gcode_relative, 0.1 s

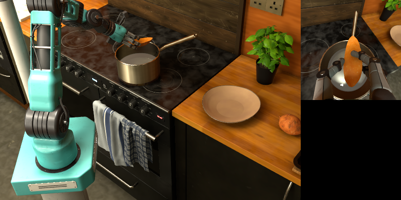R 318 459 176, 70 27 -66, 45 -89 11, 37, tips 0 -21 122, 19 7 120, 0 31 123, -19 21 123. Camera 370 -972 1049, 0 77 -64, 100 -5 -6

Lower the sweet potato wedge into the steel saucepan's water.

G91 G1 X0.3 Y0.2 Z-0.7 A-0.2 B0.5 C0.0 S22.1
